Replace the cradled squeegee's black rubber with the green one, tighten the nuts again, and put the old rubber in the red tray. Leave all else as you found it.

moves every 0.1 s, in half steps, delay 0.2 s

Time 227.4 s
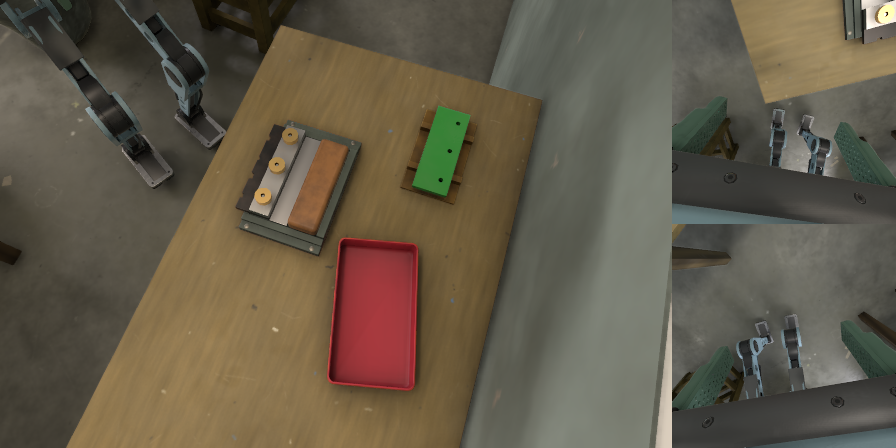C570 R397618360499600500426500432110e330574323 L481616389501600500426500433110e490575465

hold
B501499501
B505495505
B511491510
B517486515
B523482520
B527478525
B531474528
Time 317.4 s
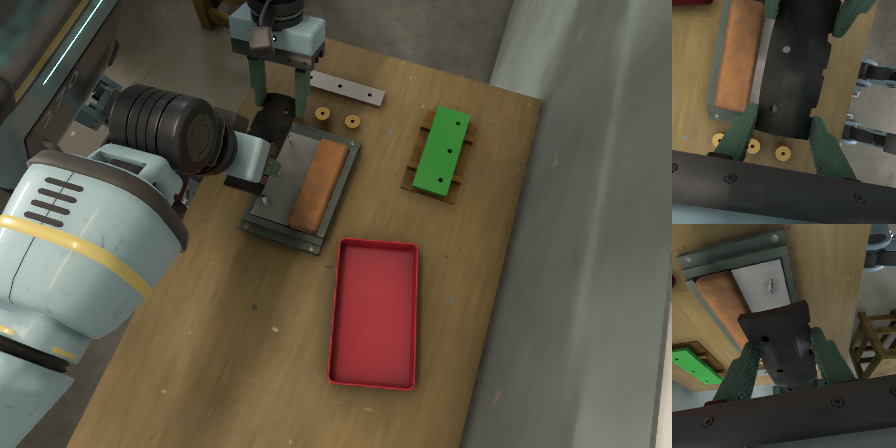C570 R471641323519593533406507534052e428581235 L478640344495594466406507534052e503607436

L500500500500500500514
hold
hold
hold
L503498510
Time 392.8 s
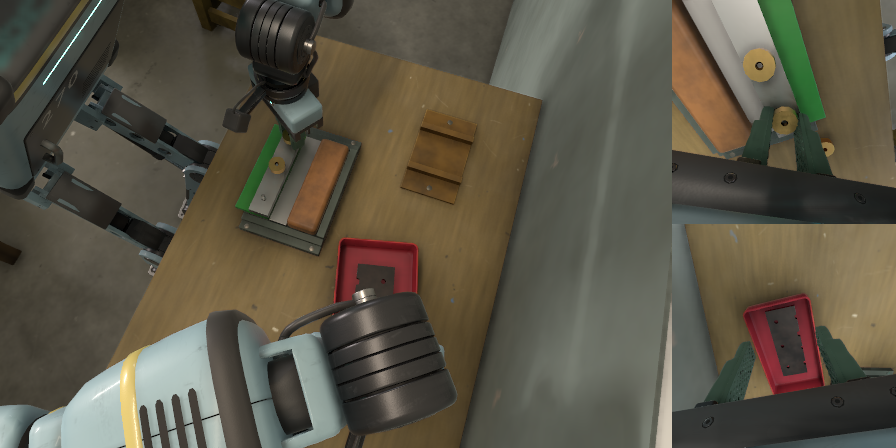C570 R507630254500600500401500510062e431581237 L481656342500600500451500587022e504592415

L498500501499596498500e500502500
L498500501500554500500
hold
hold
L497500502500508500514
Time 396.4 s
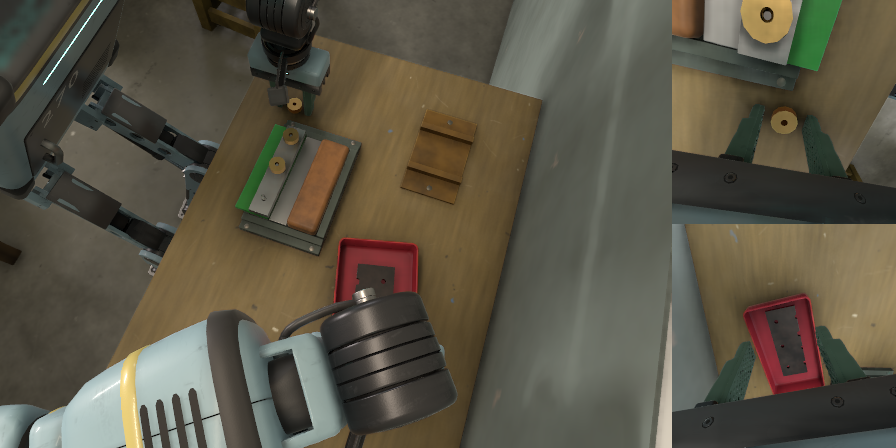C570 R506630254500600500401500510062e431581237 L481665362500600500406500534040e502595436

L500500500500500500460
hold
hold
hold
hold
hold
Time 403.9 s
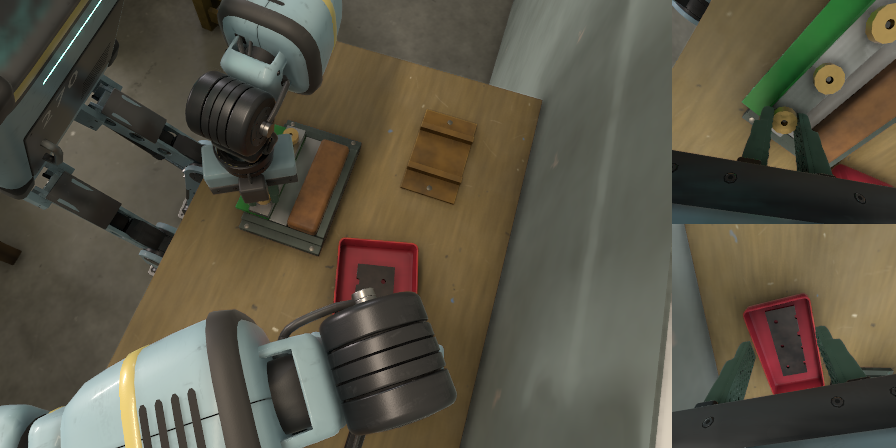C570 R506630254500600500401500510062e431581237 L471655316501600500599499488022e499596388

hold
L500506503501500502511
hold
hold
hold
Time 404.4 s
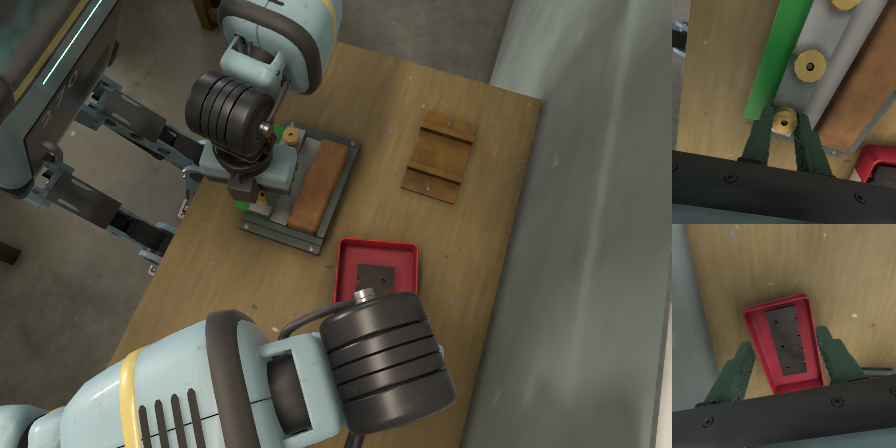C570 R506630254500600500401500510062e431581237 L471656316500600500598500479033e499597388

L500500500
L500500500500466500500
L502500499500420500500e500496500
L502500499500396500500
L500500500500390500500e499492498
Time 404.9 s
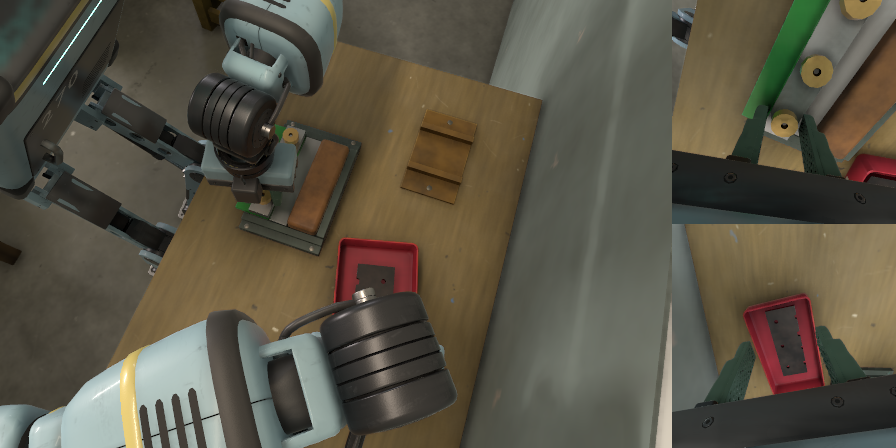C570 R506630254500600500401500510062e431581237 L471656316500600500600500507033e499597388

L501500502500388500500
L501498502500386500500e500486503
L500500500501386502500
L500500500503388500500
L500500500503388500500e498488497
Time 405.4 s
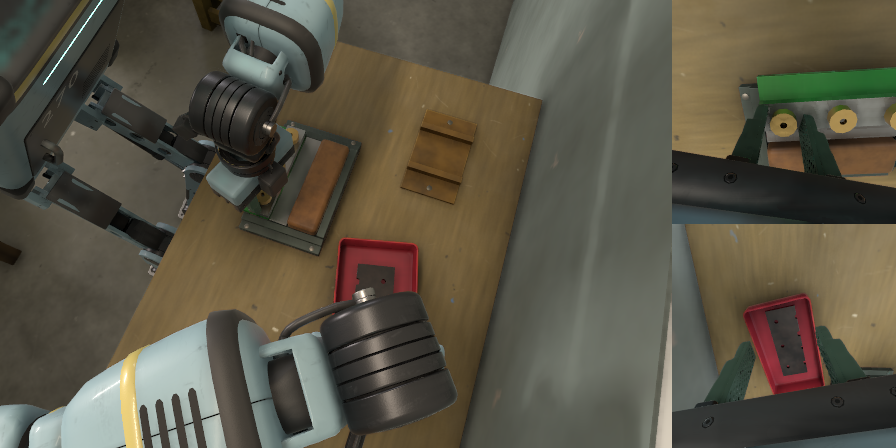C570 R506630254500600500401500510062e431581237 L471656316500600500543500590033e499594388

L501498502500388500500
L500500500500388500500
L498500501500388500500e498490497
L498500501502388499500
L500500500503388500500e498484501
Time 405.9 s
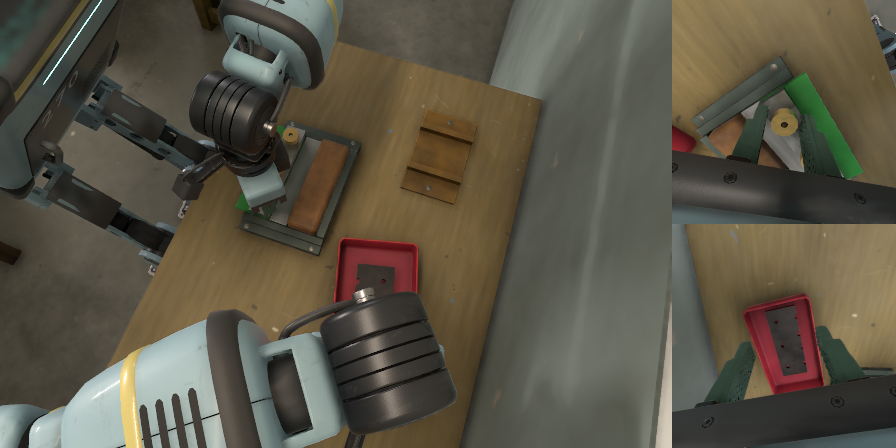C570 R507630254500600500401500510062e431581237 L471656316500600500434500575033e499592388

L500500500501388502500
L500498500500388500500
L498500501500388500500e497488500
L498500501500388500500
L500500500501388502500e497486500
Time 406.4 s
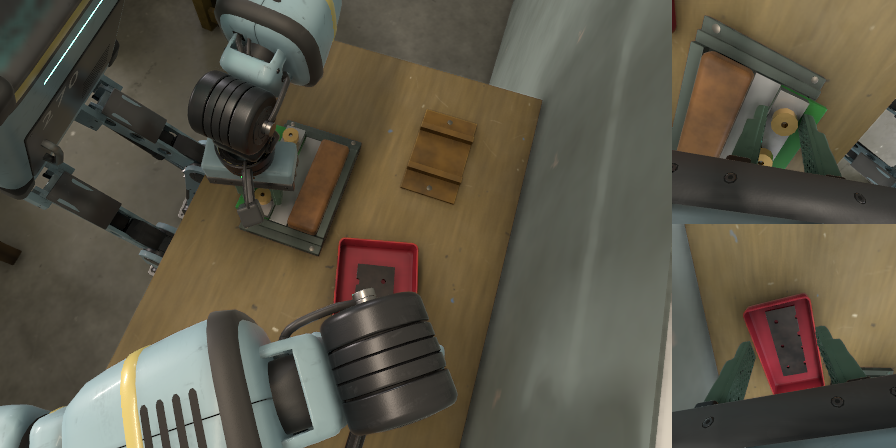C570 R506630254500600500401500510062e431581237 L471656317500600500400500490033e498588388

L500498500501388502500
L499500498500388500500e495482497
L499502498500388500500
L500498500501386502500e493482495
L500498500501386502500
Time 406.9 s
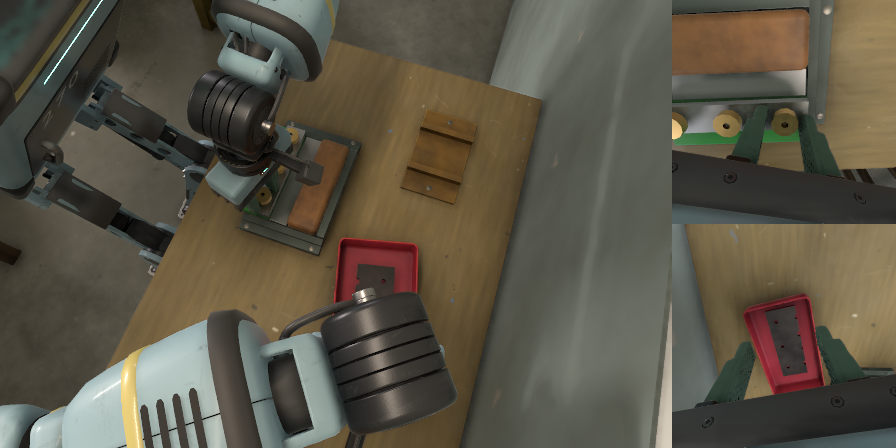C570 R506630254500600500401500510062e431581237 L471656316500600500459500409033e497584388

L500500500500388500500
L500500497500390500500e492476496
L500500500501422502500
L500498500500466500500
hold
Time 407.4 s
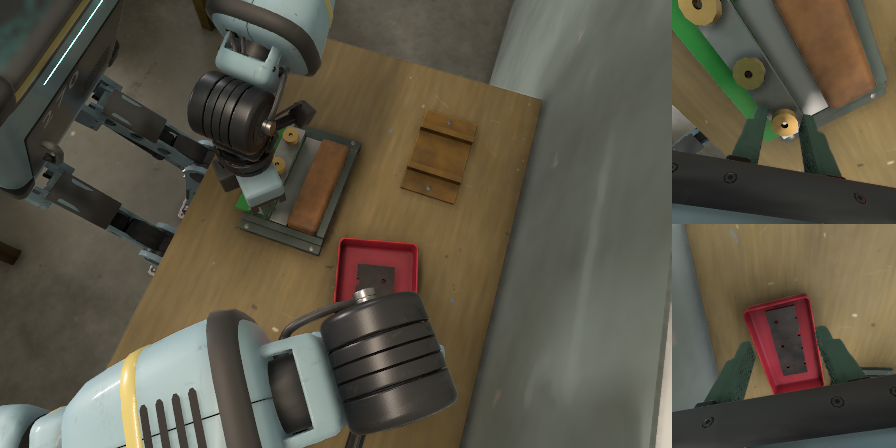C570 R506630254500600500401500510062e431581237 L471656316500600500552500414033e495579387

hold
L500500500500500500467
hold
hold
hold
L500500500500502500500
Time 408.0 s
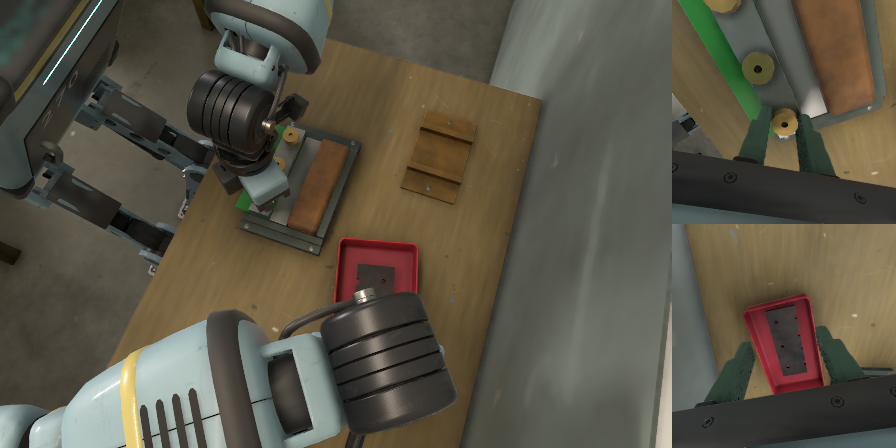C570 R506630254500600500401500510062e431581237 L471656316500600500555500416022e495579387

L500502500500534500500
L500502500500580500500
L500502500500606500500e506520501
L500502500500612500500
L500502500499612498500e507518505
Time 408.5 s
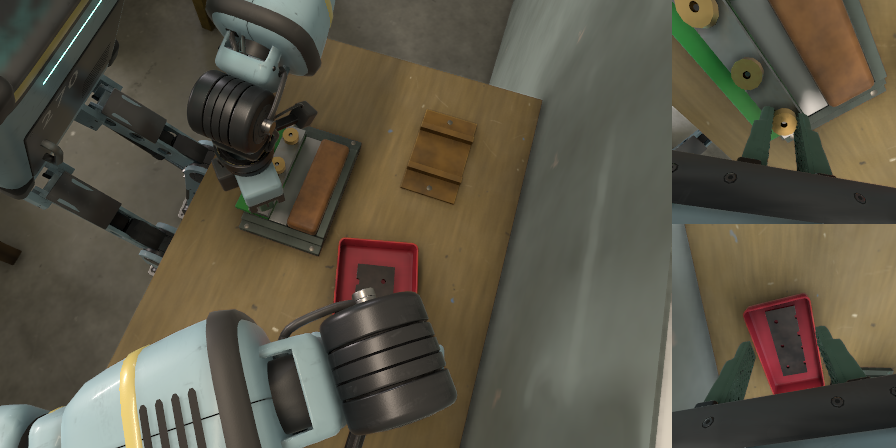C570 R506630254500600500401500510062e431581237 L471656316500600500519500402022e496582387

L500502500499612498500
L500502500498614501500e505516503
L501502502498612501500
L500502500497612500500
L500502500497612500500e504512505
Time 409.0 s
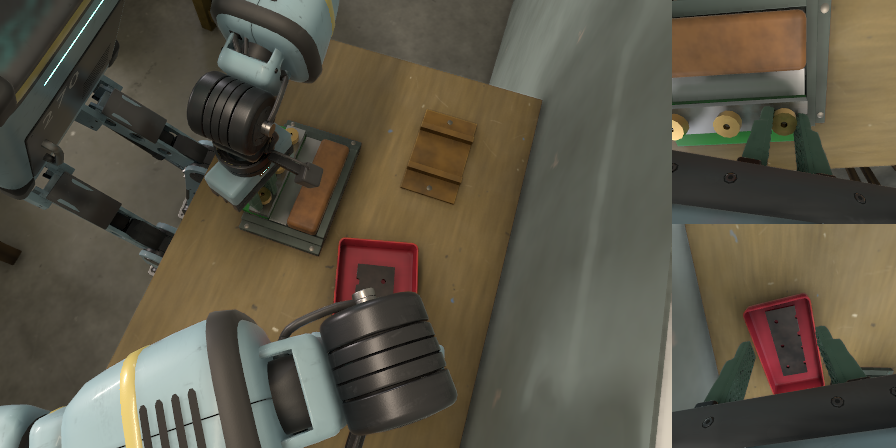C570 R506630254500600500401500511062e431580237 L471656316500600501424501435022e497586387

L500502500498612501500
L500502500498612501500
L502502499497614502500e505516506
L502502499497614502500
L500502500497612502500e504514505
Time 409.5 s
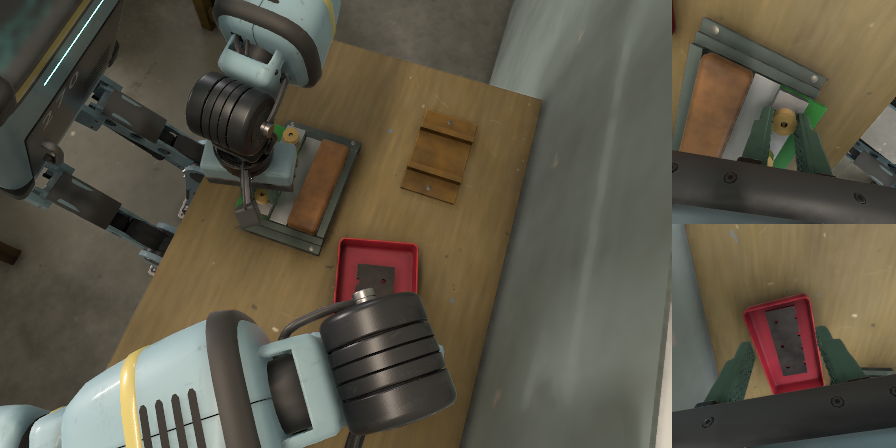C570 R506630254500600500401500510062e431581237 L471656316501600501406500534022e498590388

L500502500498612501500
L500502500498612501500e502510503
L500502500498612501500
L499502498498614501500
L499502498498614501500e502512503
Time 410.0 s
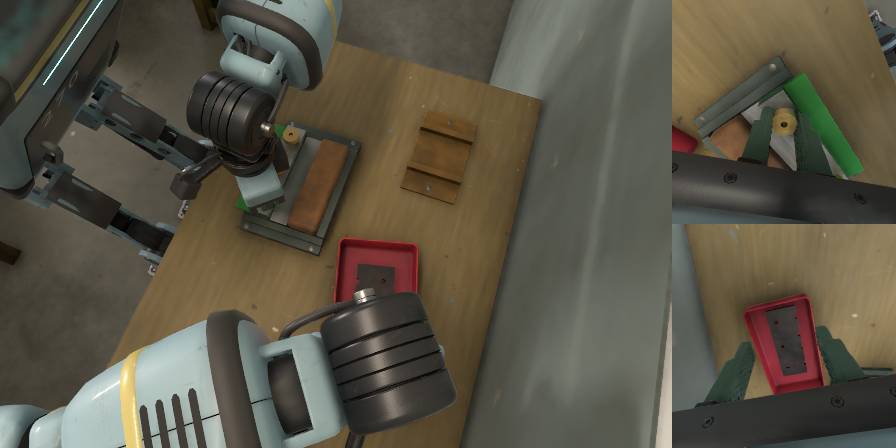C570 R506630254500600500401500510062e431581237 L471656316501600500484500599022e499593388

L499502498500612503500
L499502498500612503500e501506502
L499502498500612503500
L499502498500612503500
L499502498500612503500e501508502
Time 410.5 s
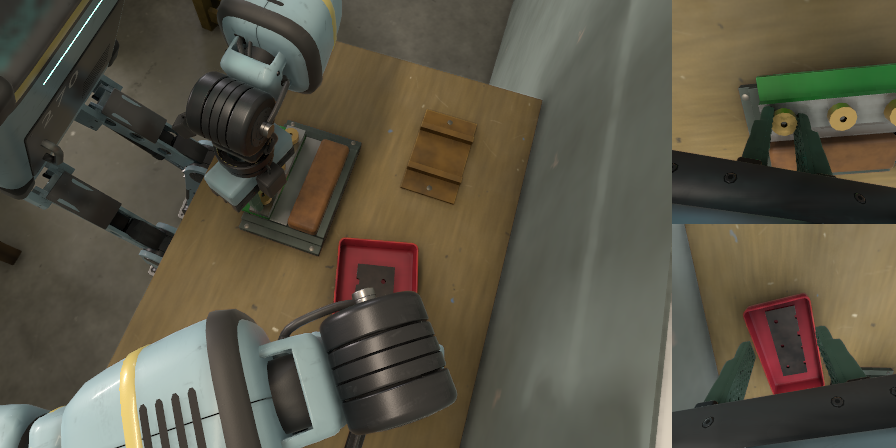C570 R506630254500600500401500510062e431581237 L471656316501600500578499563022e499595388

L498502501500612503500
L498502501500580503500
L498502501500534503500
hold
hold
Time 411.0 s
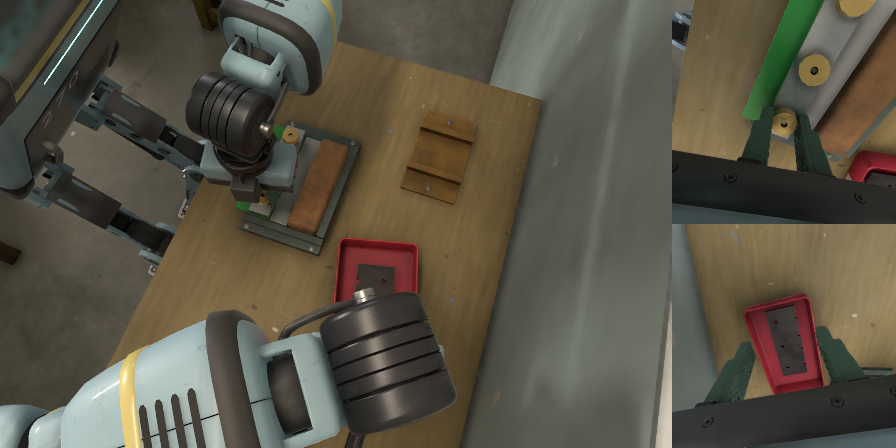C570 R506630254500600500401500510062e431581237 L471656316501600500598499480022e499597388

L500502500500500503511
hold
hold
hold
L500498500500484500500
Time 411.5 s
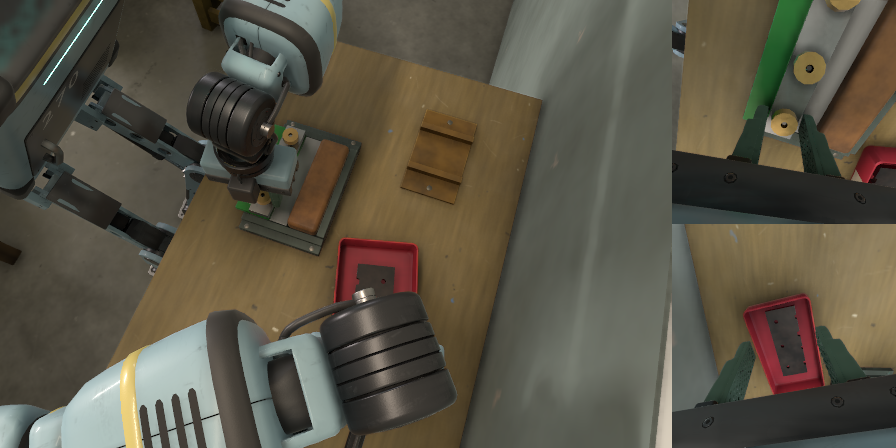C570 R506630254500600500401500510062e431581237 L471656316500600500598500479033e499597388

L500500500500442500500e499490498
L500500500500406500500
L500500500503392500500
L500500500501388502500e499494498
L500500500500386500500
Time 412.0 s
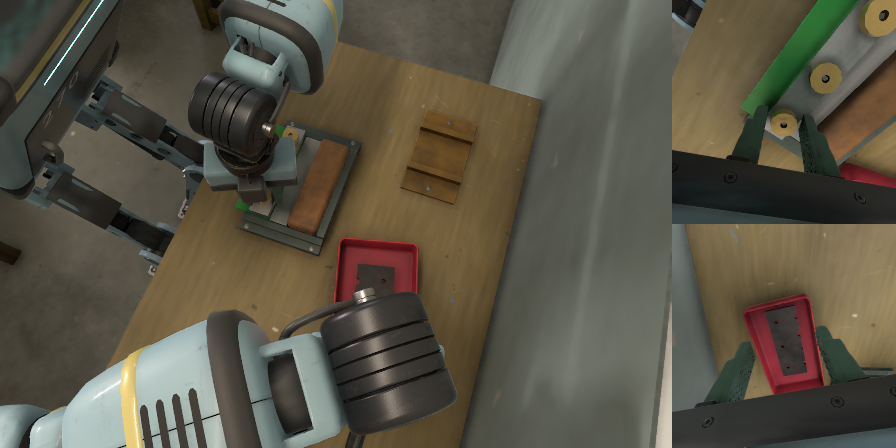C570 R506630254500600500401500510062e431581237 L471656316500600500596500527033e499596388

L501500502502388499500e500488503
L501500502502388499500
L502500499500388500500e499492498
L500500500500386500500
L501498502501388502500e500488503
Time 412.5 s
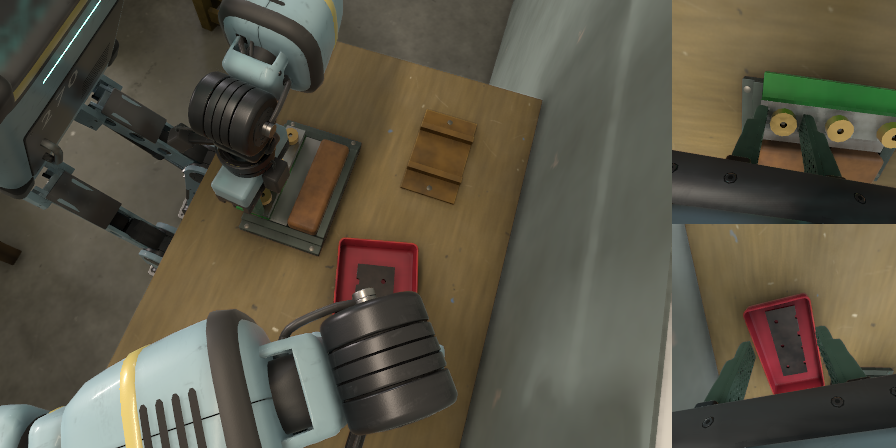C570 R506630254500600500401500510062e431581237 L471656316500600500523500597033e499594388

L498498501501388502500
L500500500500388500500
L500502500502388499500e498488497
L500500500503386500500
L498500501501388502500e498486501
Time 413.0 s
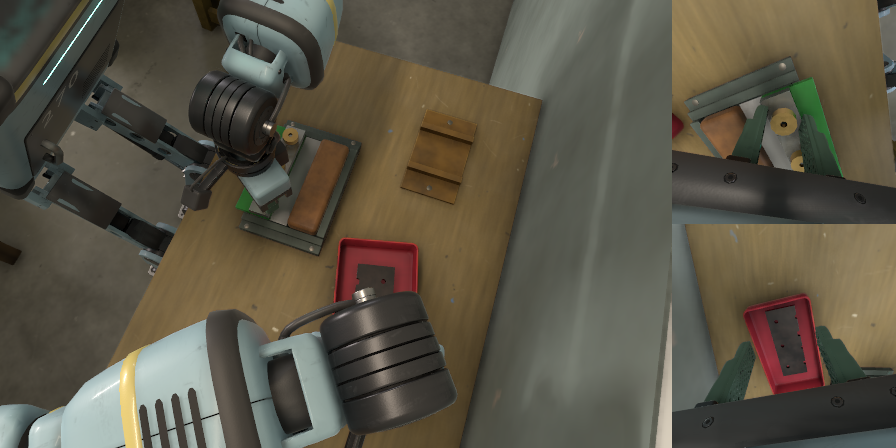C570 R507630254500600500401500510062e431581237 L471656316500600500420500560033e499591388

L498498501500388500500
L500500500500388500500
L499502498500388500500e497486500
L500500500501388502500
L498498501501388502500e496484498
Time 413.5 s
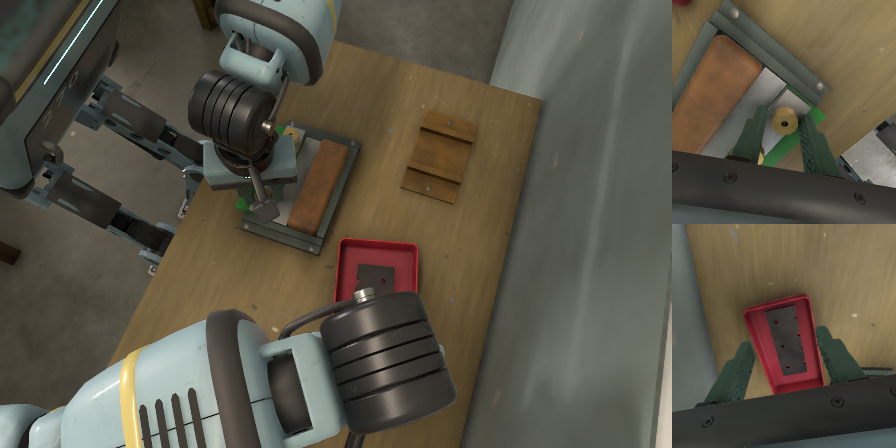C570 R506630254500600500401500510062e431581237 L471656316500600500408500460033e498588388

L500500500500386500500
L499500498500386500500e493480495
L499500498501388502500
L500500500501388502500
L500500500500388500500e493478498
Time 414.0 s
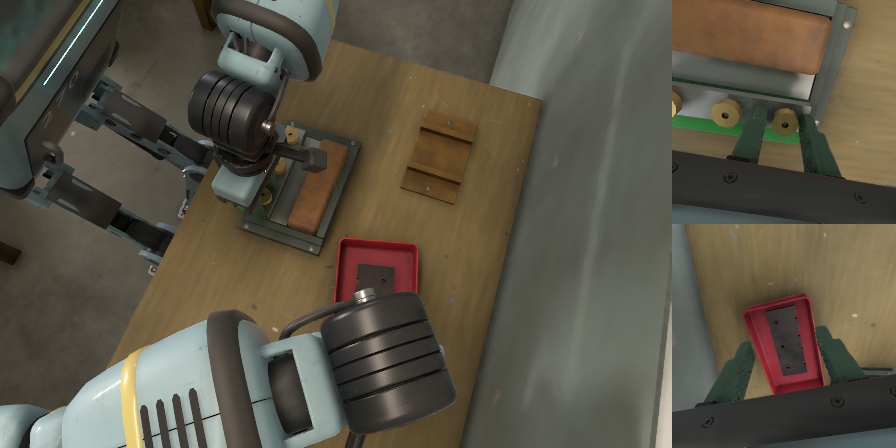C570 R506630254500600500401500510062e431581237 L471656316500600500480500402033e497583387

L500498500502402499500
L500500500502444499500
L500500497500482500500
hold
L500500500
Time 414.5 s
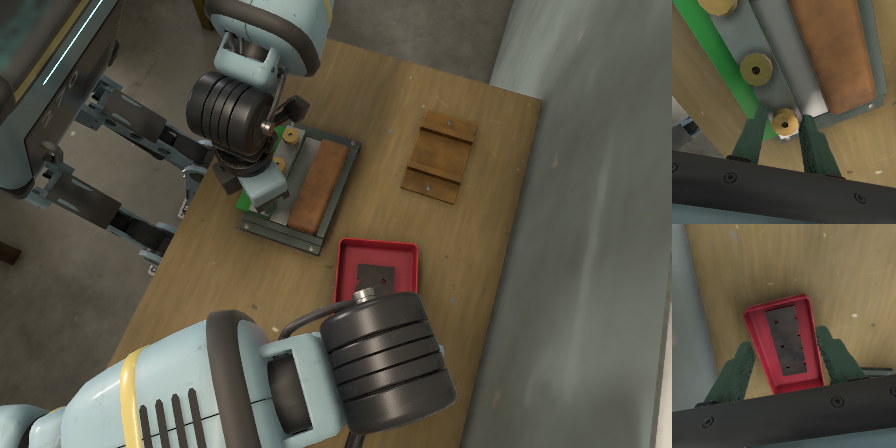C570 R506630254500600500401500510062e431581237 L471656316500600500554500416033e495580386

hold
L500500500500500500467
hold
hold
hold
L500500500500502500500
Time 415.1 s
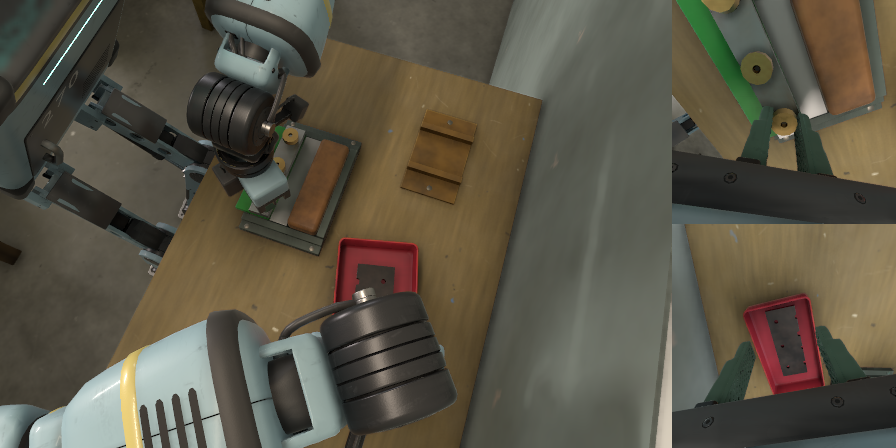C570 R506630254500600500401500510062e431581237 L471656316500600500555500416022e495580386

L498500501500534500500
L498500501500578500500e505514503
L500500500498604501500
L501500502498612501500e508520507
L501500502498612501500
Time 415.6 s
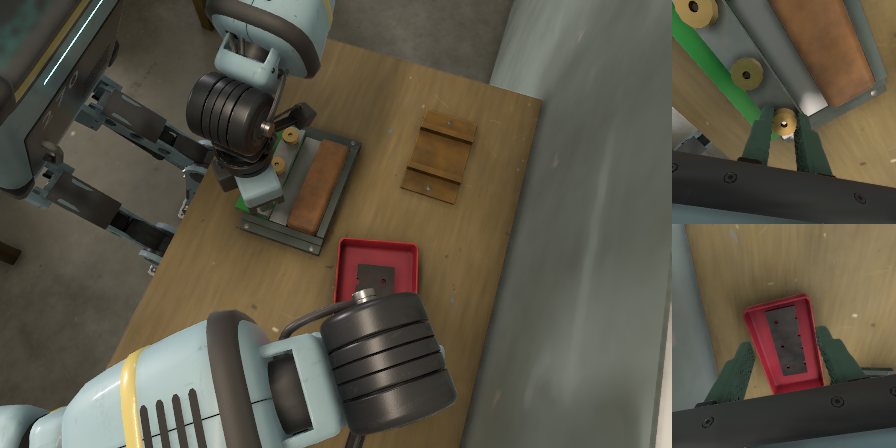C570 R507630254500600500401500510062e431581237 L471656316500600500519500402022e496583387

L500500500498614501500e504514502
L500502500498614501500
L500500500498612501500
L500500500498612501500e505512506
L500500500498612501500
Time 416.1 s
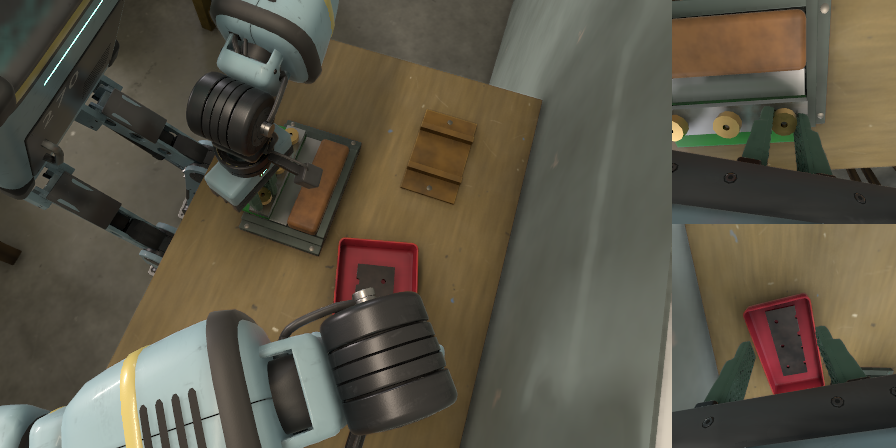C570 R506630254500600500401500510062e431581237 L471656316500600501424501435022e498587388

L500502500498612501500
L502502499498612501500e505514506
L502502499498612501500
L500502500498612501500
L500502500500612503500e504514505
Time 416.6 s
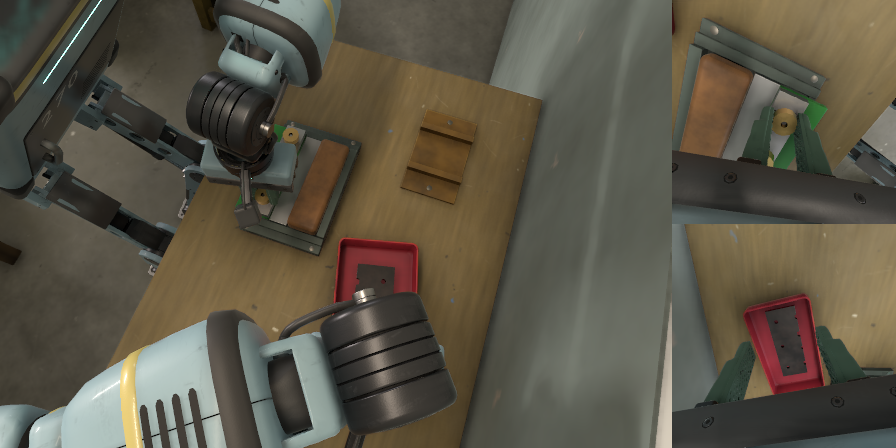C570 R506630254500600500401500510062e431581237 L471656316501600501406501535022e498590388

L500502500500612503500
L499502498500612503500e502510503
L499502498500614503500
L499502498500614503500e501506502
L499502498500612503500
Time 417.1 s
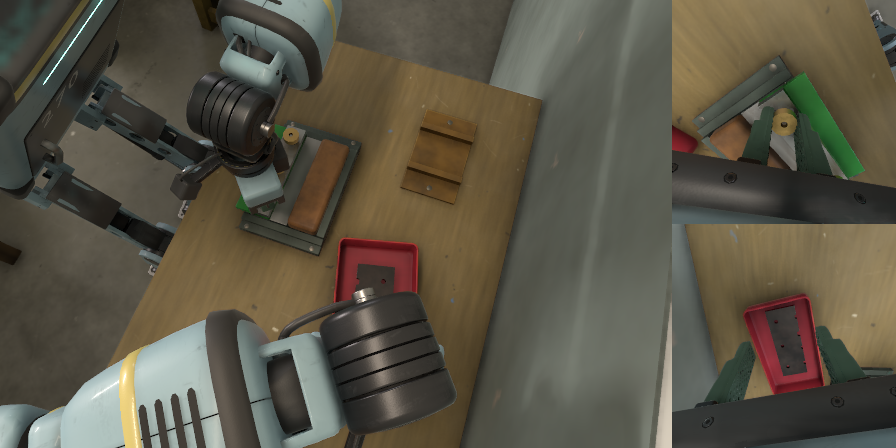C570 R506630254500600500401500510062e431581237 L471656316501600500494500600022e499593388

L499502498500612503500
L499502498500612503500e502512503
L500502500500614503500
L499502498500612503500
L497502500501612502500e501508502
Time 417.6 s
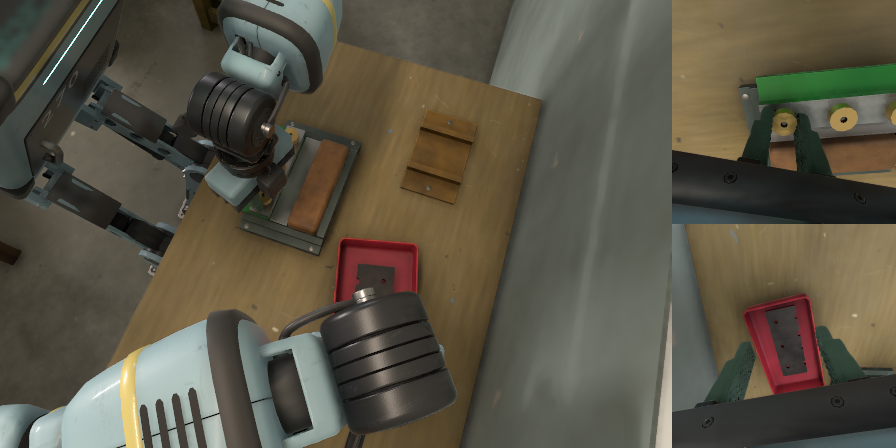C570 R506630254500600500401500510062e431581237 L471656316501600500578499563022e499596388

L497502500498612501500
L498502501498582501500
L500502500500536500500
hold
hold
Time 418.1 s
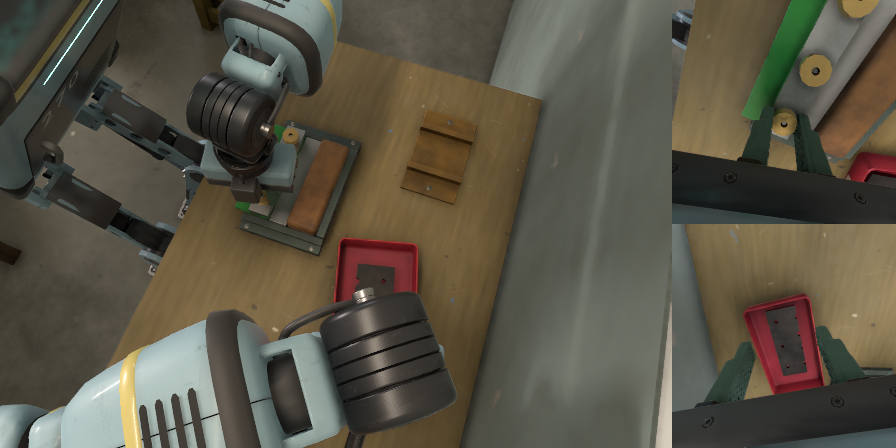C570 R506630254500600500401500510062e431581237 L471656316500600500598500481022e499598388

L500502500500502500511
hold
hold
hold
L500498500500488500500e499492498
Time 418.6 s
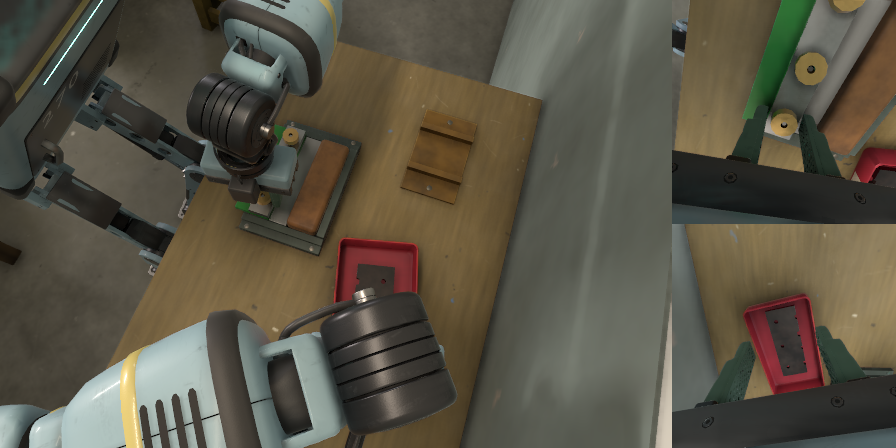C570 R506630254500600500401500510062e431581237 L471657316500600500598500480033e499598388

L502498499500450500500
L502500499500412500500
L500502500501398502500e499492498
L501500502501396502500
L501498502500396500500
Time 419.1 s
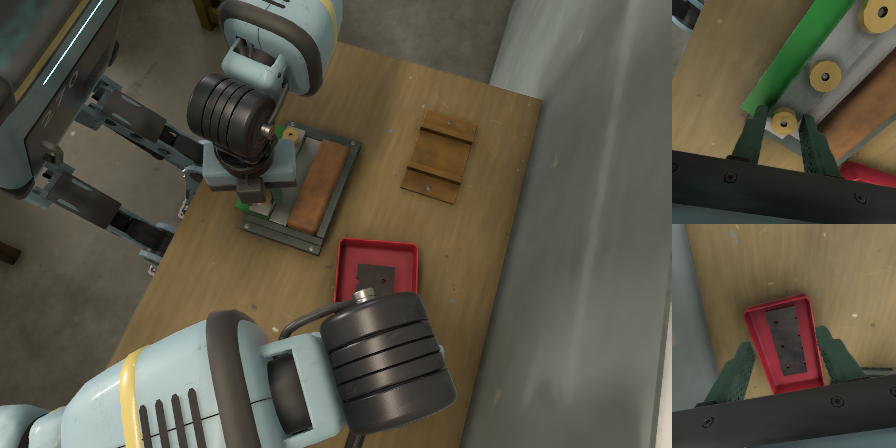C570 R506630254500600500401500510062e431581237 L471656316500600500597500525033e499596388

L500500500500396500500e499492498
L500500500500396500500
L500500500502396499500
L501500502502396499500e499494498
L501500502501394502500
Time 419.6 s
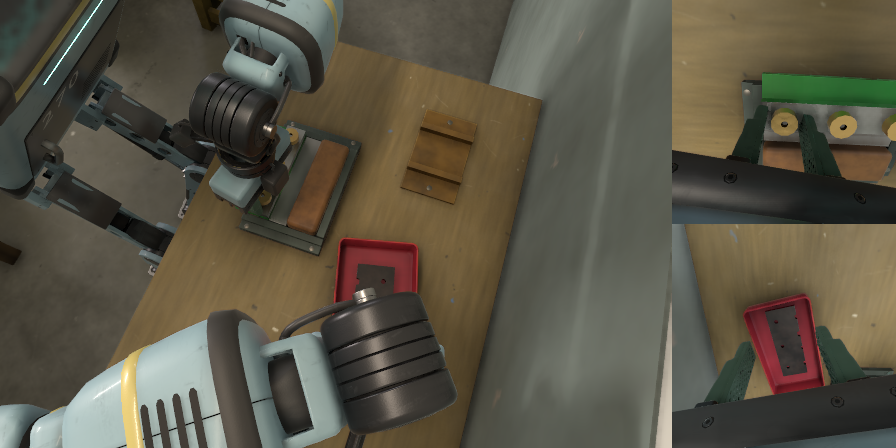C570 R506630254500600500401500510062e431581237 L471656316500600500525500597033e499595388

L500500500501396502500e500488503
L500500500500410500500
L500500500500448500500
L498500501500482500500
hold
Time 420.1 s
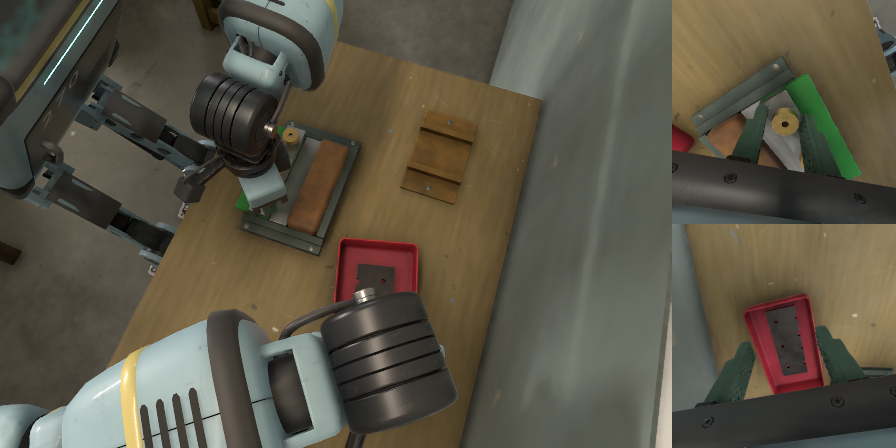C570 R506630254500600500401500510062e431581237 L471656316500600500447500585033e499593388

hold
L500500500500502500467
hold
hold
hold
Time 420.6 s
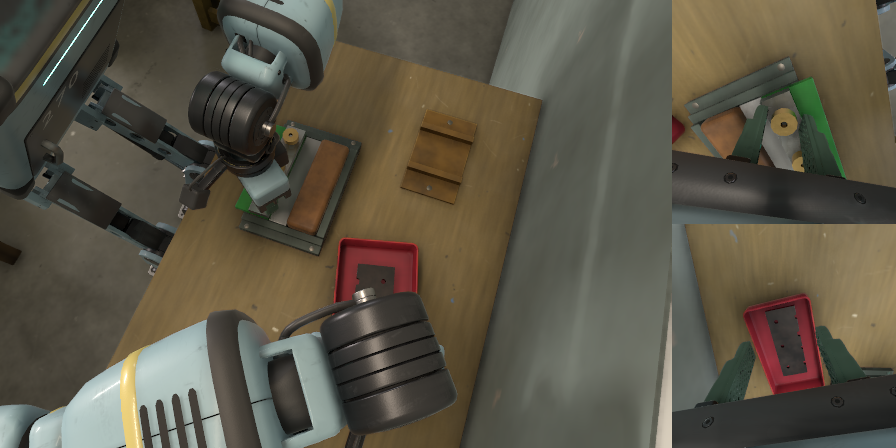C570 R506630254500600500401500510062e431581237 L471656316500600500446500584024e499593388

L500500500500514500500
L502500499500556500500
L502500499500594500500e501506502
L502500499500612500500
L502500499500602500500
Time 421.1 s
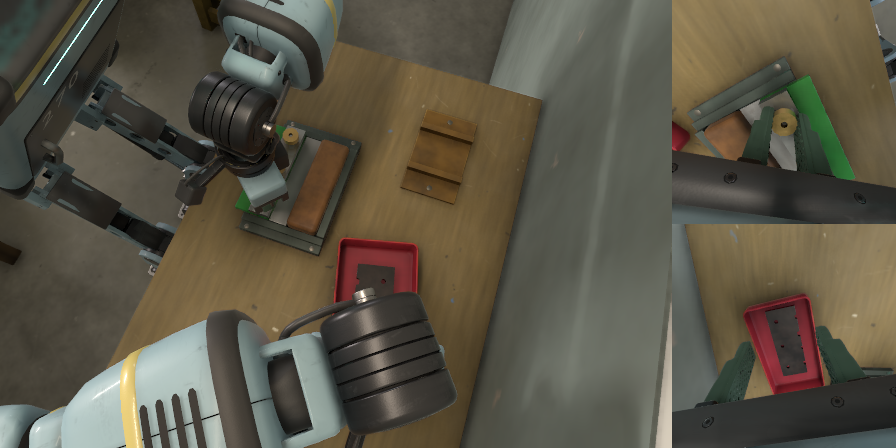C570 R506630254500600500401500510062e431581237 L471656316500600500470500595022e499594388

L500500500500562500500
L500500500e499492498
Le499492498
hold
hold
